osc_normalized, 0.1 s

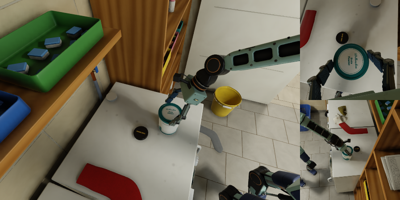R 533 381 136, 18 42 -89, 92 -39 0, 109. Camera 218 646 712, 56 -29 -78, -45 -89 1

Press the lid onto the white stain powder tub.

[0.000, 0.000, 0.000, 0.000, 0.000, 0.000, -0.30]
